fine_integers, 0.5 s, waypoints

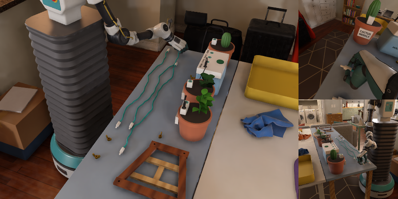R 517 -379 815, 39 9 -91, 26 -96 2, 1, tips 18 34 106, 19 56 108, 7 44 63, -10 41 57, -22 41 51. Base. Camera -1017 -1263 1844, 62 46 -63, 61 -80 2
51686,-37881,81501,-30084,-4070,-6397,68,1785,3450,10586,1850,5645,10789,682,4390,6325,-971,4110,5672,-2182,4145,5136,0,0,0

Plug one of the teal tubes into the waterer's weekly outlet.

47671,-44070,86755,-31826,-7062,-2707,0,1884,4748,9885,2151,4242,9987,681,4463,6171,-1070,4342,5509,-2147,4135,5124,6,5,1
